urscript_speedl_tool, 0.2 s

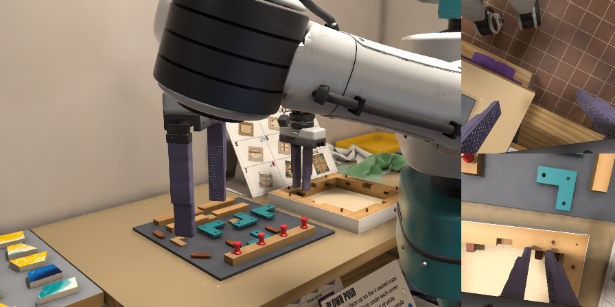R 189 386 1256, 1 100 1, -63 0 78, 24. L -42 217 608, 0 100 0, -26 0 -97, 128. Base. Camera 458, 0 23 97, 100 2 0

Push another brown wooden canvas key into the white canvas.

speedl(in_tool([0.187, -0.040, -0.033, -0.01, 0.01, 0.35]), a=5) # right
rq_move(206) # right
speedl(in_tool([0.000, 0.000, 0.000, 0.00, 0.00, 0.00]), a=5) # left
rq_move(0) # left
set_base([0.000, 0.000, 0.00])
